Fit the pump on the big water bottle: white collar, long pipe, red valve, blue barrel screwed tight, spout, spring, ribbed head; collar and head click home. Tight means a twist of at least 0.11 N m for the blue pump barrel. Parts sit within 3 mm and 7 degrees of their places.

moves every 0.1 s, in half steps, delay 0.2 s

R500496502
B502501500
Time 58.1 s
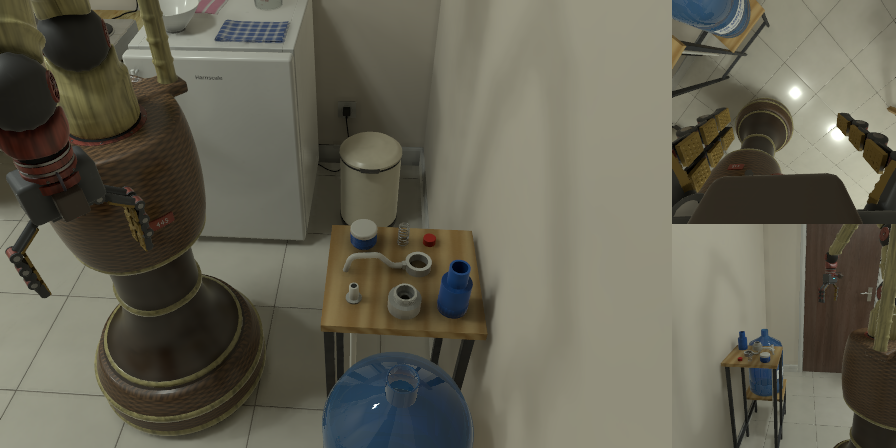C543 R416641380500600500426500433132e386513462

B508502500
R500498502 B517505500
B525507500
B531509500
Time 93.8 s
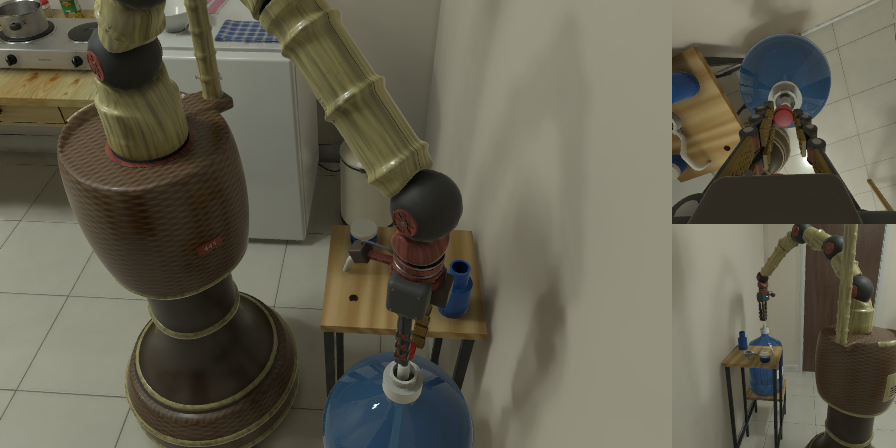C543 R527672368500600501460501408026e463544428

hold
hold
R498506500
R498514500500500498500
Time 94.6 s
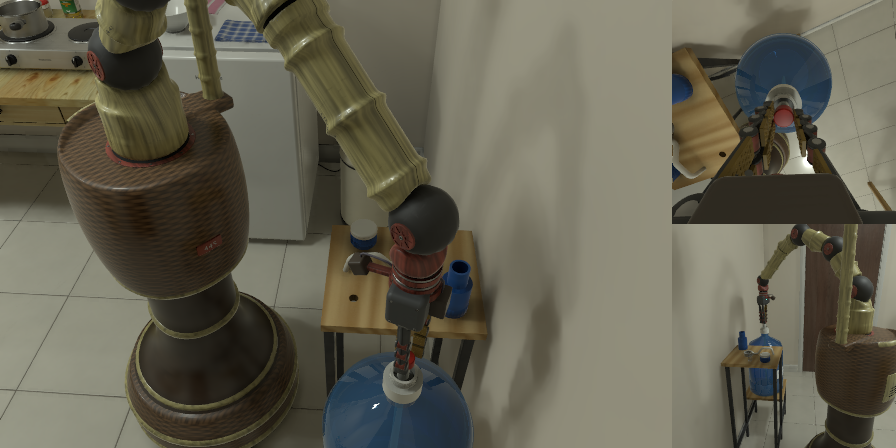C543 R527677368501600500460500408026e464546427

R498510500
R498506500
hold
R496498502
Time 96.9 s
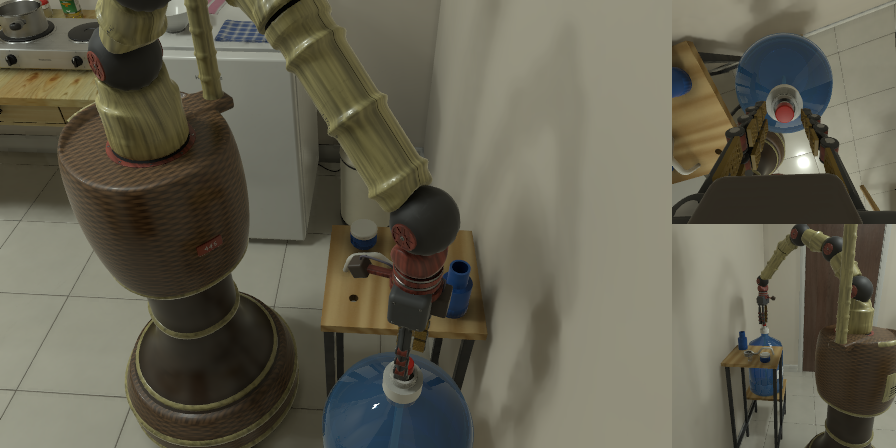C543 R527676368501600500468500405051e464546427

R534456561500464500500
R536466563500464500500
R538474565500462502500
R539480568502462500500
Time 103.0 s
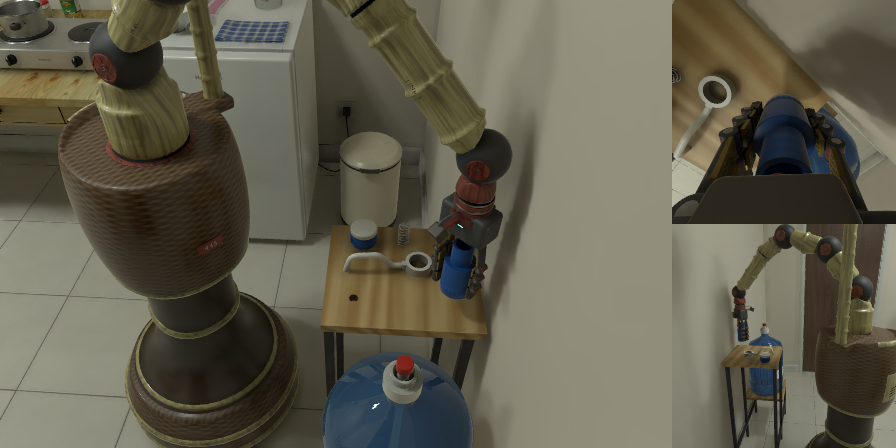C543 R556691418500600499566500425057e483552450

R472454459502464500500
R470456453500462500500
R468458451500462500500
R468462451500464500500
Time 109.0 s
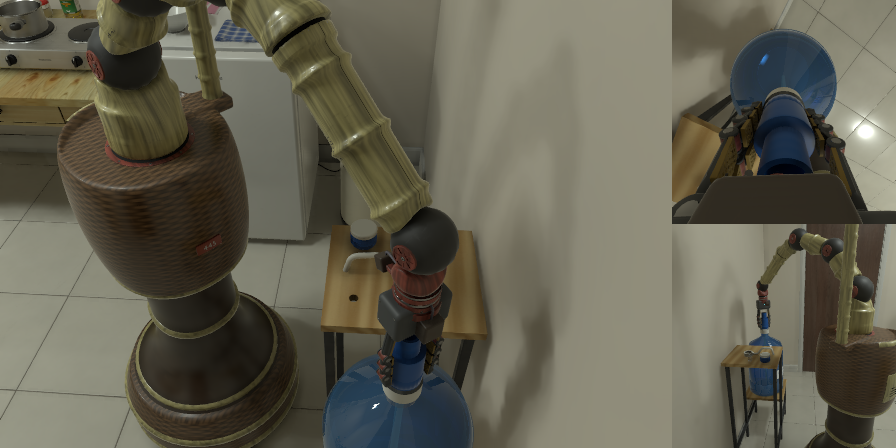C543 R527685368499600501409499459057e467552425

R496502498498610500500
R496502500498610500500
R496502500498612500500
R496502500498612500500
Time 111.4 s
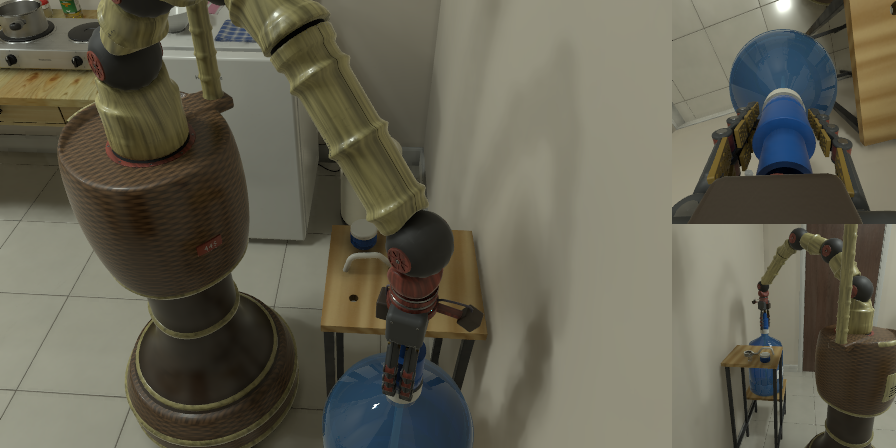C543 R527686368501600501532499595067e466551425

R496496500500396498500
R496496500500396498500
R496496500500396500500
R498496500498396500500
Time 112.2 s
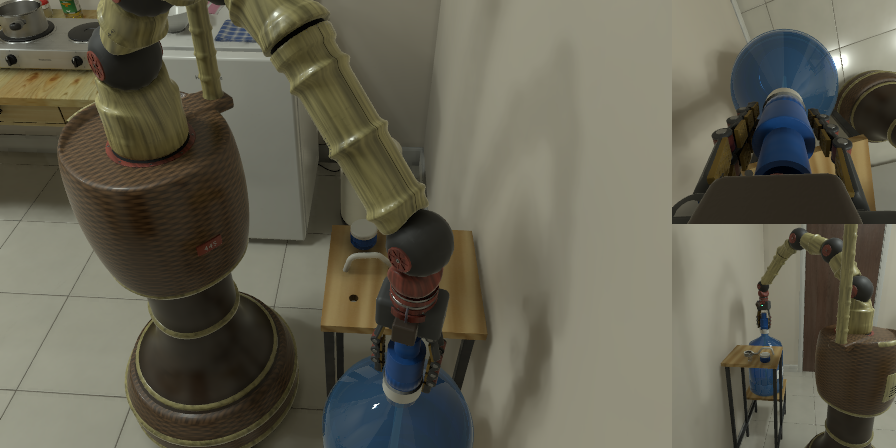C543 R527686368501600500403501524067e466551425

R498496500500396498500
R496496500498396500500
R496498500498396500500
R498496502500396500500
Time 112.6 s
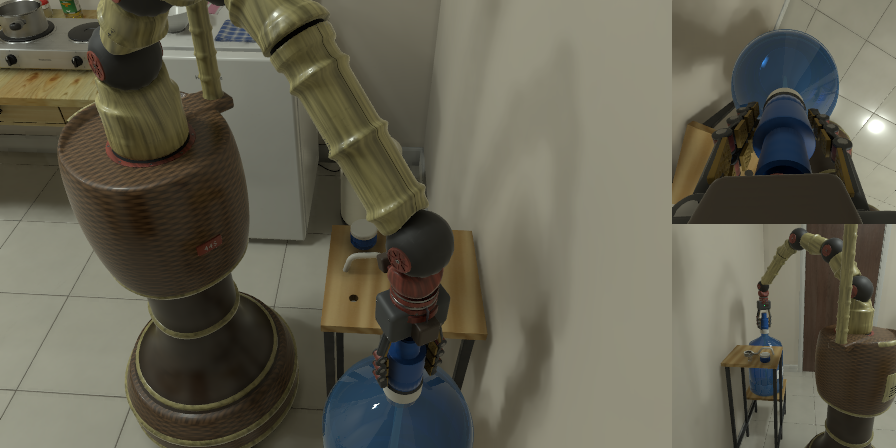C543 R527686368501600501409501458067e466551425

R498496502500396500500
R498496500500396500500
R496498500500398500500
R496498500498398498500
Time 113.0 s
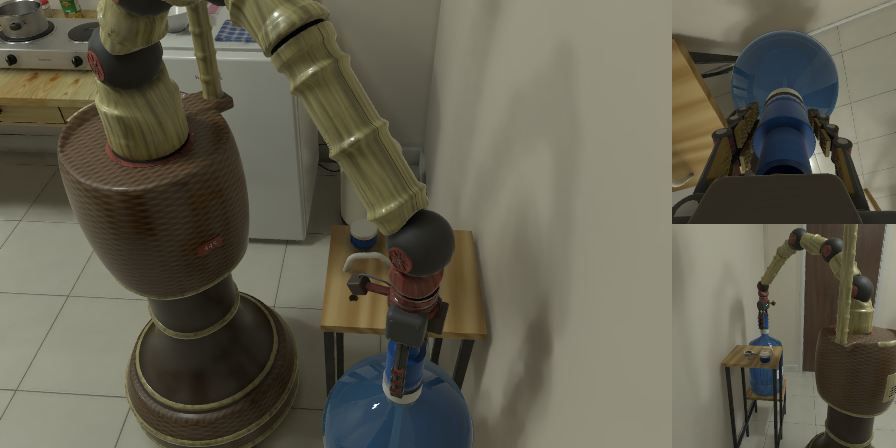C543 R527686368501600500474501403067e466551425

R496496500498396498500
R498496500500396500500
R498496500500396500500
R498498500500396500500
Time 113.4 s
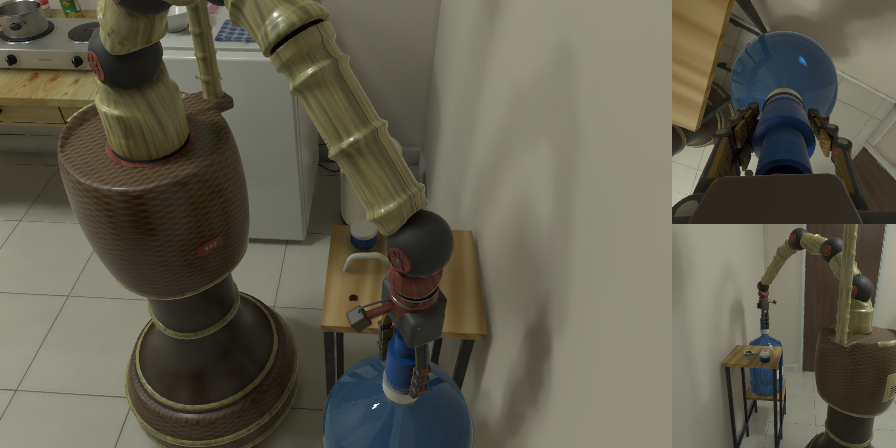C543 R527686368501600500549500413067e466551425

R496496502498396498500
R498496502500396498500
R498496500500396500487
R498498500498398500500
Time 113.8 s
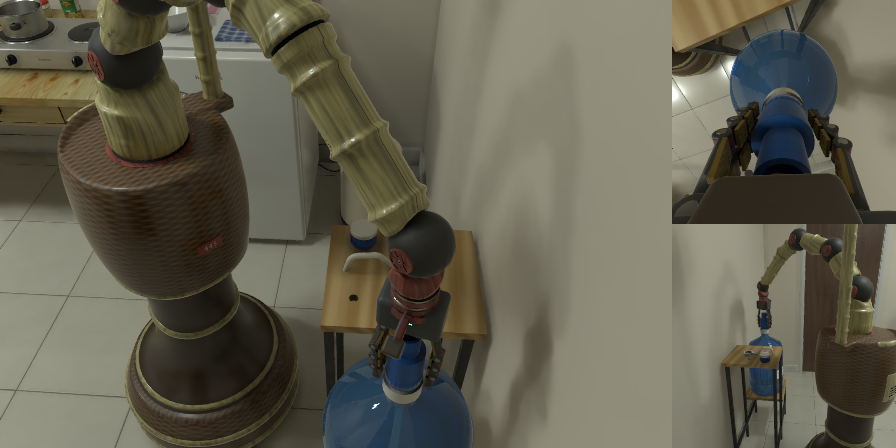C543 R527686368501600500596499473067e466551425

R496498502498404498500
R496496502500440498500
R496494500500478500500
Re512508488
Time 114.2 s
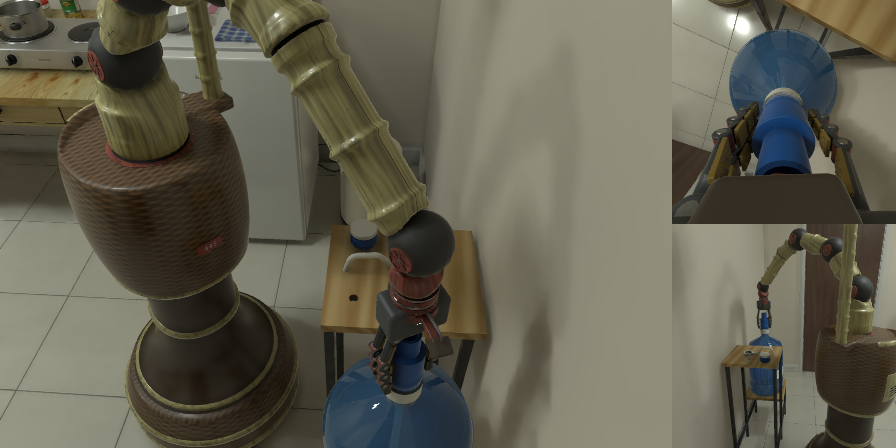C543 R527686368501600500589499546065e466551425

R498496500500508500500
R498496500500544500500
R498496500500582500496
R498496500500600500500
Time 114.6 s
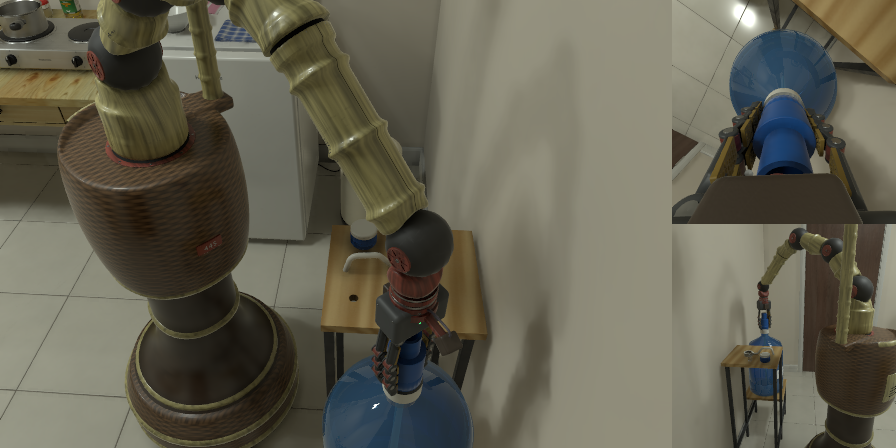C543 R527686368501600500585499553057e466551425

R498496500502604500500
R498496500502604500500
R498496500502604500500
R498496500500604500500
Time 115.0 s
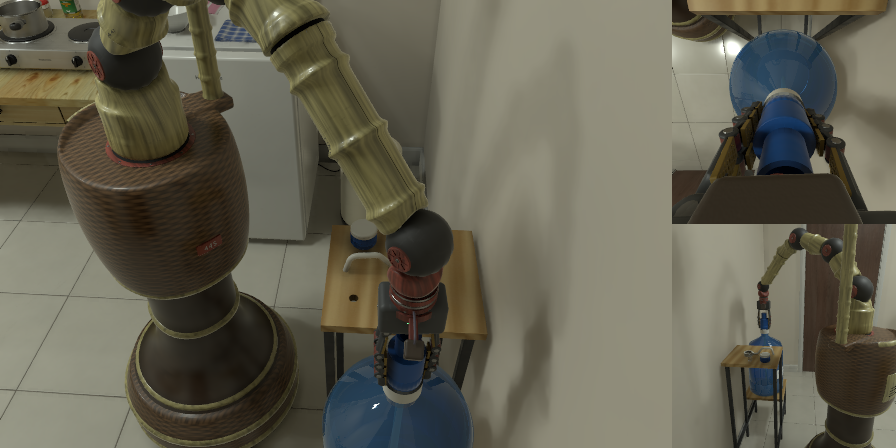C543 R527686368501600500599499488057e466551425

R498496500502604502500
R498496500502604500500
R498496500502604500500
R498496500502604500500
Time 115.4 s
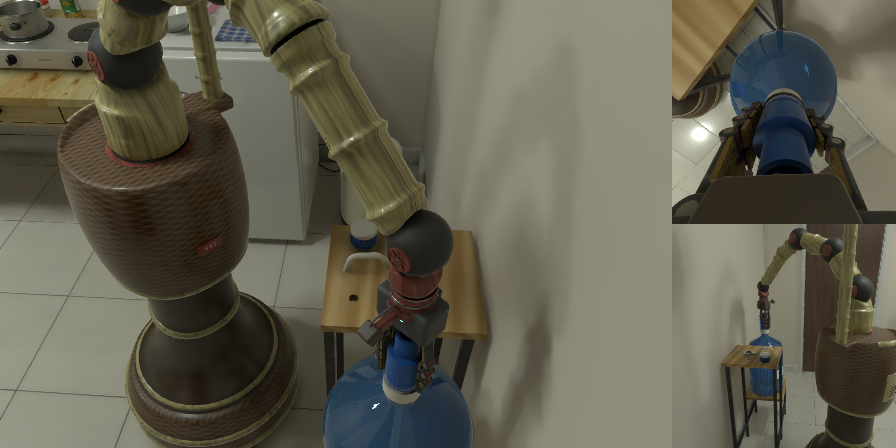C543 R527687368501600500569499428057e466551425

R498496500502604500500
R498496500502604500500
R498496500502604500500
R498496500502604498500
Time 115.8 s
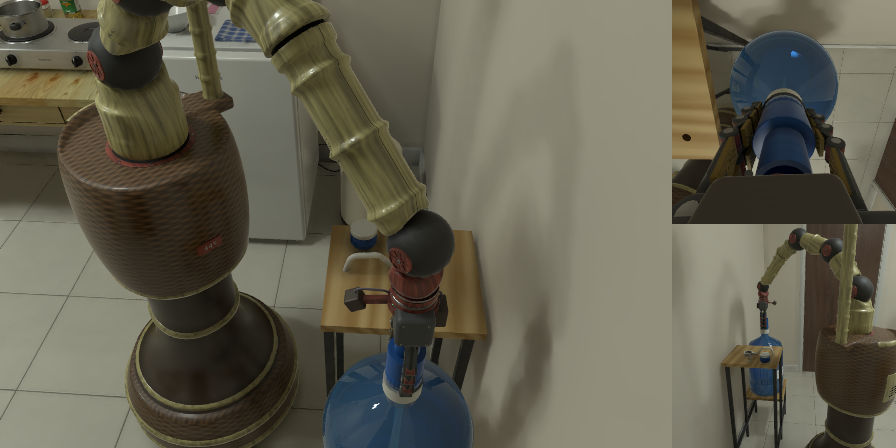C543 R527687368501600500489500401057e466552425

R498496500500604498500
R498496500500604498500
R498496500500604498500
R498496500500604498500
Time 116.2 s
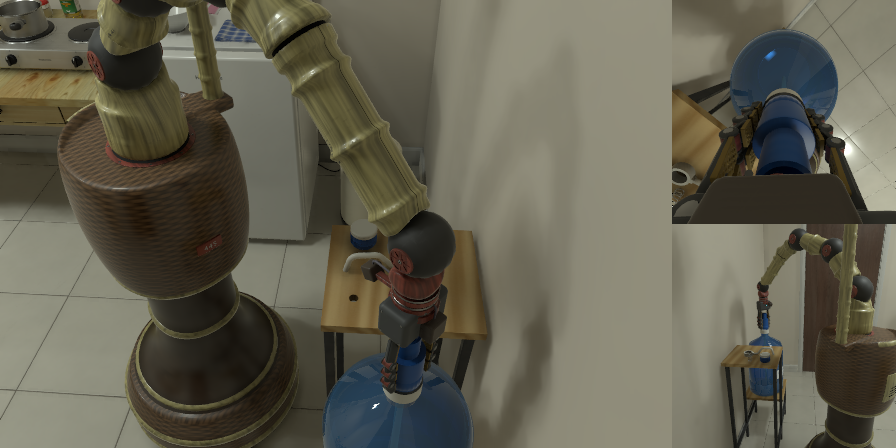C543 R527687368500600500429500430057e466552425

R498496500500604498500
R498496500500604498500
R498496500500604498500
R498496500500604498500
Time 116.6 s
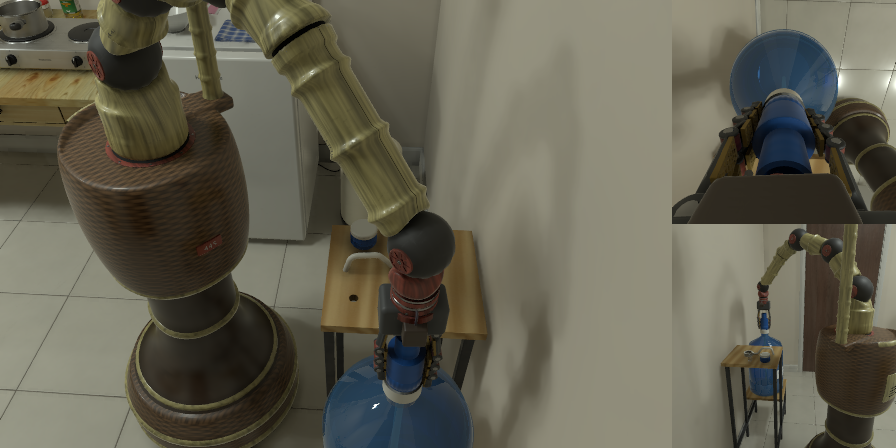C543 R527687368500600500400500509057e466552425

R498496500500604498500
R498496500500604500500
R498496500500604500500
R498496500500604500500
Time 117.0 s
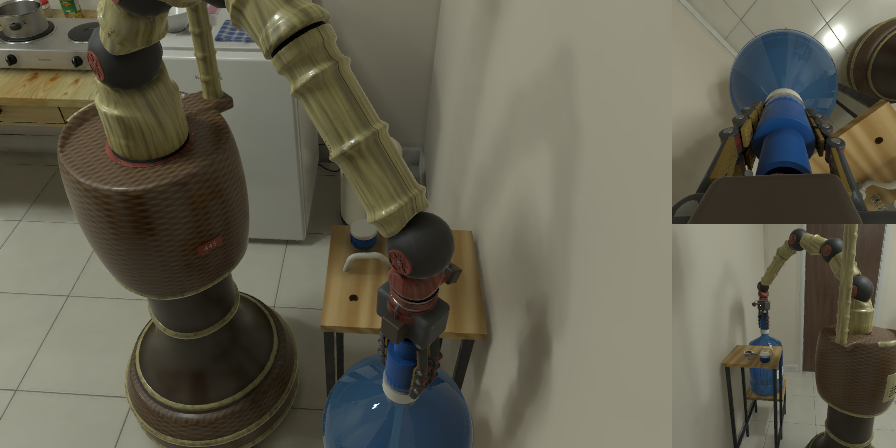C543 R527687368501600500436500577057e466552424

R498496500500604498500
R498496500500604498500
R498496500500598500510
R498496500500562500500
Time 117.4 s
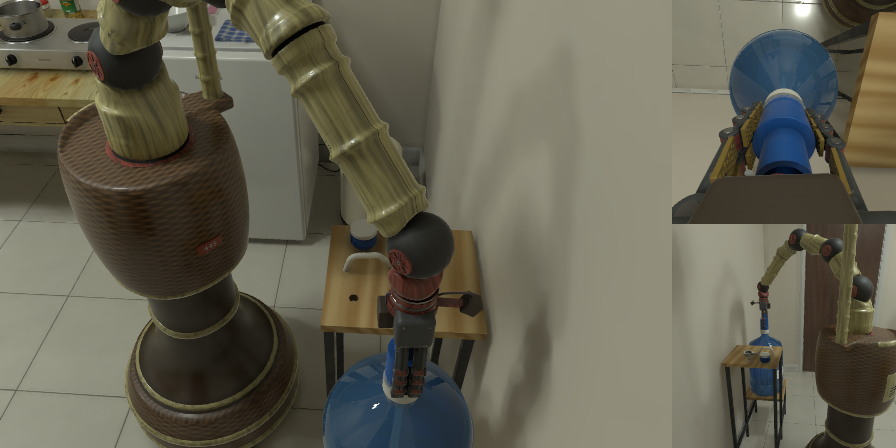C543 R527687368500600500498500600057e466552425

Re510506488
R498496500
R496498502502500500500
R496498502
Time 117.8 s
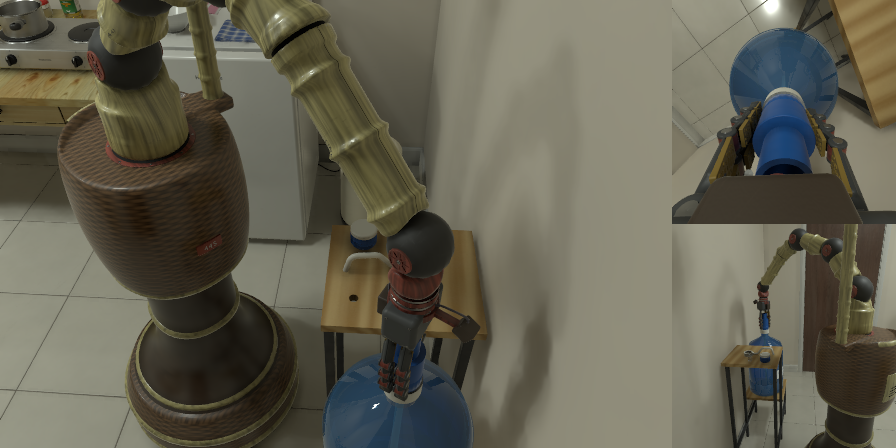C543 R527687368501600500553500585063e466552424

hold
hold
hold
hold
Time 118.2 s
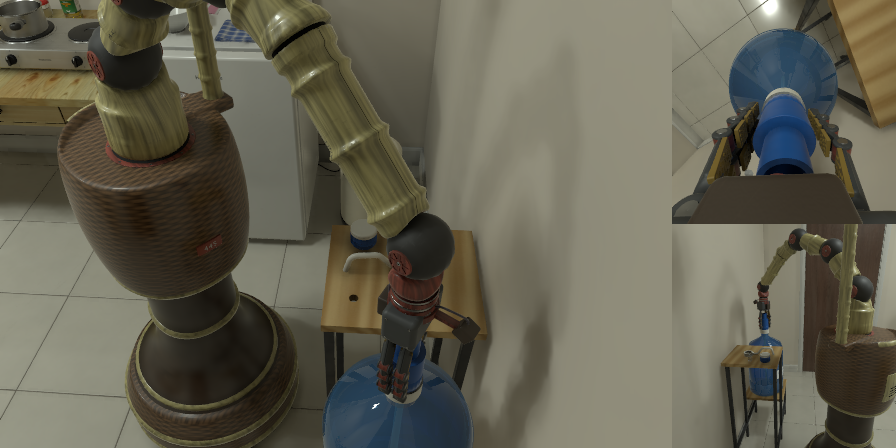C543 R527687368501600501553499585067e466552424

hold
R496496502
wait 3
R498498500498456500500
R498498500498414500500
R496496502500398500500
R496494500500396498500
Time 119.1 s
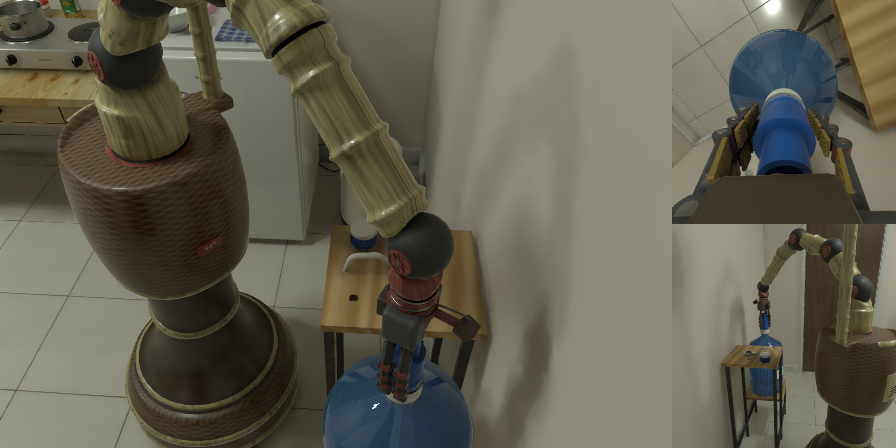C543 R527687368501600501550499587067e466552424

R496496500500396498500
R496496500500396500500
R498496500500396500500
R498496500500396500500
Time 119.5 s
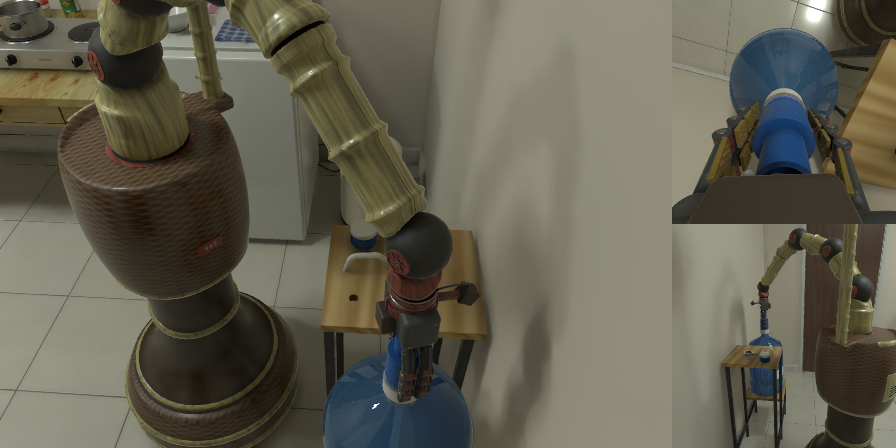C543 R527687368501600500467500594067e466551424

R498496500498396500500
R498496500498396498500
R498496502500396498500
R496496500500396500500
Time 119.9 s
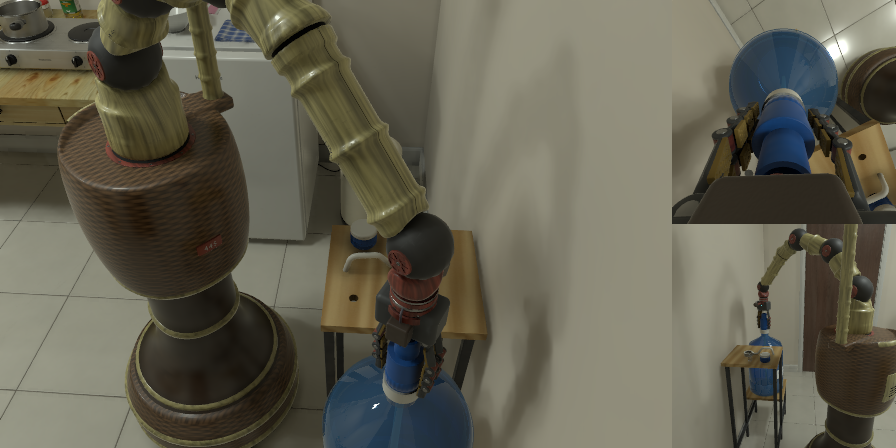C543 R527687368501600500410500543067e466552424

R496496500500396500500
R498496500500396500500
R498496500498398500500
R498496500498398498500
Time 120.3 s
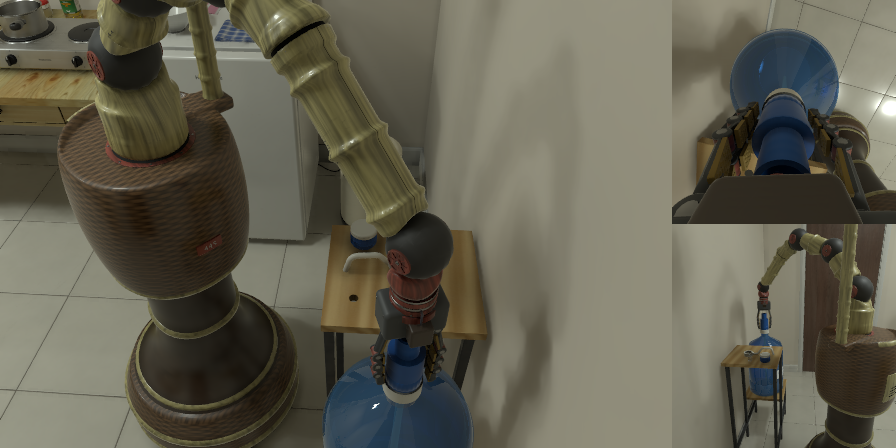C543 R527687368501600501405501468067e466552424

R496496502500396498500
R496496500500396500488
R498498500498396500500
R498498500498404500500
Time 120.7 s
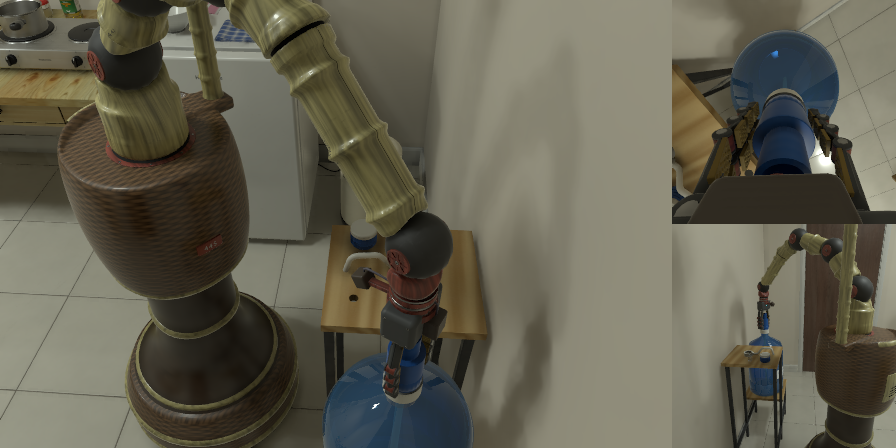C543 R527687368501600501455501411067e466552424

R498496502500440500500
R498496502500478500500
hold
R498496502500508500500
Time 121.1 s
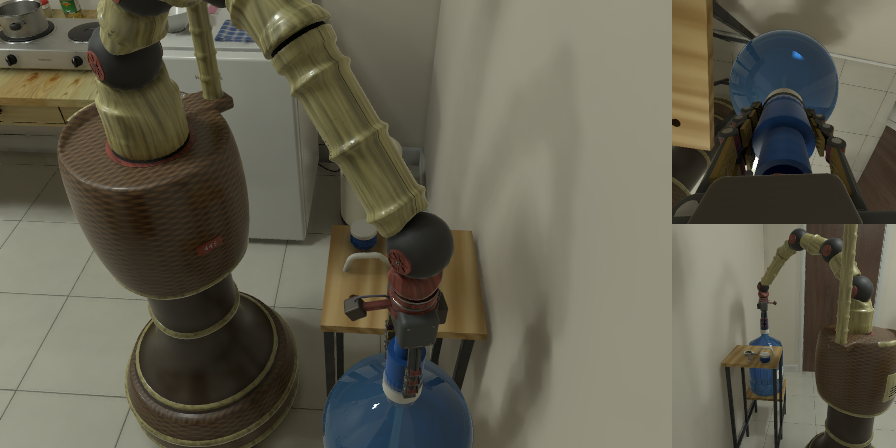C543 R527687368501600500515500401058e466552424

R496496502500546500500
R496496502500586498500
R498498502502604498500
R498498502502608500500
